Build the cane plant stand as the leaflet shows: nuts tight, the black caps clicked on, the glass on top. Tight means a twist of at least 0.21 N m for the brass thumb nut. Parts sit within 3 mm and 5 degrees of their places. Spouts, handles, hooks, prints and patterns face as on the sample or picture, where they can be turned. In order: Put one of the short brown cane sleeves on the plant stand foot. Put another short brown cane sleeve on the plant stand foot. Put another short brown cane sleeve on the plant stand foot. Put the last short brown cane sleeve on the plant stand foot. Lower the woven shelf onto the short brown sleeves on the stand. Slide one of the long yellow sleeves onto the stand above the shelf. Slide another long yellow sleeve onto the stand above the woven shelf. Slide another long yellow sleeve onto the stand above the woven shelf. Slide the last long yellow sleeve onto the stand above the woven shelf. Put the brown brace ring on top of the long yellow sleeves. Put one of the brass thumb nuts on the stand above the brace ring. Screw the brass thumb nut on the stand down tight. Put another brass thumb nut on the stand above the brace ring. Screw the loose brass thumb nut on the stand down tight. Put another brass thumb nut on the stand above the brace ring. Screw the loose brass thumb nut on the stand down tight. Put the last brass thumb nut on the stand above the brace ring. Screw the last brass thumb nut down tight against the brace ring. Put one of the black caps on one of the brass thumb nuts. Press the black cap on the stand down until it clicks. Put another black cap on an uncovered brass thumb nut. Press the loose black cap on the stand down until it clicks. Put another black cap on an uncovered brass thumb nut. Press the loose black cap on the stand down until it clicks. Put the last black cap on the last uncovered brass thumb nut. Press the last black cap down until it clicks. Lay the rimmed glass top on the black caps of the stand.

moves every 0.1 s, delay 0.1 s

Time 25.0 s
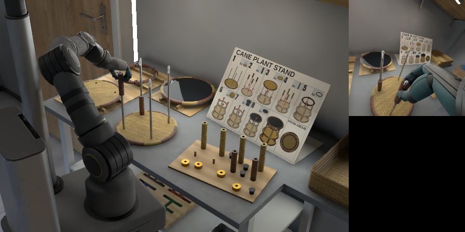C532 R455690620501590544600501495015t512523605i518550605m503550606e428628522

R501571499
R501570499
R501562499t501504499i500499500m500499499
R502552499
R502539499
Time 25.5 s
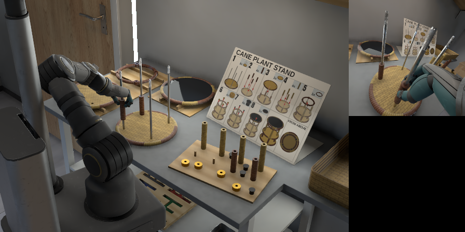C532 R455716620502590543600501495015t512523604i518551605m503550605e422638528

R502528499
R502517499
hold
R501503499
hold
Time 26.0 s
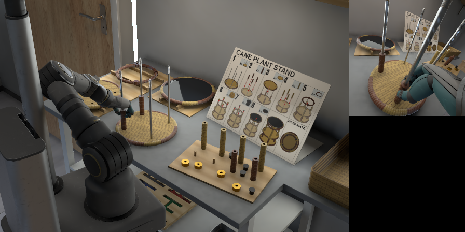C532 R455725620501590543600501495015t513523604i518550605m503550605e420644531

hold
Rt500502500
R501496500t500501500i500499500
R501486500t500499500i500501500m500501500
R501472500t500499500i500502500m500502500
R501453500t500498500i500503500m500503500
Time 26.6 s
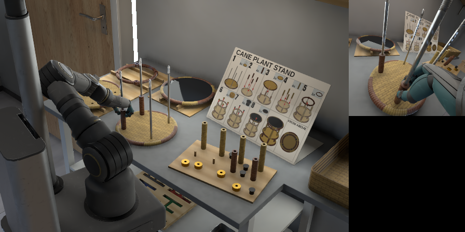C532 R455724620501590544600501495016t513522605i518551605m503551605e420644531

R501437499t500497500i500503500m500503500
R501426499t500494500i500508500m500508500
R501420499i500508500m500508500
R502418499t500498500
R501417500i500503500
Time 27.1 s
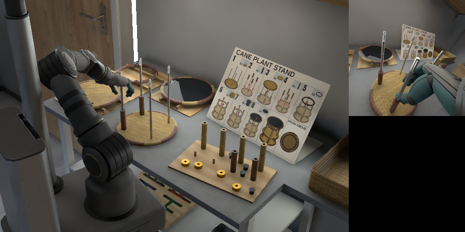C532 R455700620501590544600501495030t513517605i518560605m503560605e424633525

R500417498
R499418496
R496418493
R493419490
R491419488
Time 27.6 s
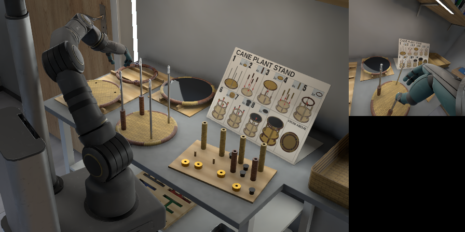C532 R454669619501590544600501495032t513517605i518561605m503561605e431624519

R490419487
R490421486
R490425487
R492438489
R494453491
